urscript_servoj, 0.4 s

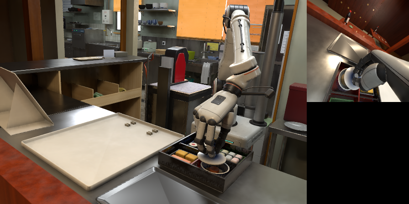R joints -30 3 119 -56 45 64, 564 200 1026, 1 -1 -100, 97 -26 1, 13, tips 22 49 177, 34 84 178, 9 84 177, -14 61 79, -31 59 72. Torso joints 531. Base. Camera 1295 524 1407, -75 -60 -28, -64 77 5
servoj([-0.5303, 0.0530, 2.0811, -0.9816, 0.7820, 1.1237])
rq_move(230)
set_thumb([0.022, 0.049, 0.177])
set_index([0.034, 0.084, 0.178])
set_middle([0.009, 0.084, 0.177])
set_ring([-0.014, 0.061, 0.079])
set_little([-0.031, 0.059, 0.072])
set_torso([0.531])
set_base([0.000, 0.000, 0.0000])

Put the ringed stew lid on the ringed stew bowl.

servoj([-0.5586, 0.0774, 2.0532, -0.9791, 0.7959, 1.1398])
rq_move(255)
set_thumb([0.023, 0.055, 0.175])
set_index([0.033, 0.081, 0.177])
set_middle([0.009, 0.082, 0.176])
set_ring([-0.015, 0.061, 0.079])
set_little([-0.030, 0.059, 0.073])
set_base([0.000, 0.000, 0.0001])
